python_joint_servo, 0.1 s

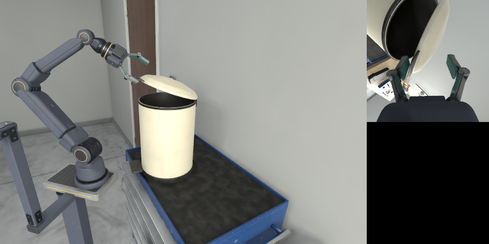R joints -3 -50 17 105 19 66 58, 269 179 459, 76 37 -54, 21 64 74, 80. Camera 645 -592 589, -23 90 -38, 96 26 3
arm.servo_j([-0.046, -0.867, 0.300, 1.828, 0.328, 1.143, 1.009])
arm.gripper.move(0.080)

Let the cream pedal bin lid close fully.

arm.servo_j([-0.106, -0.923, 0.217, 1.959, 0.397, 1.090, 1.015])
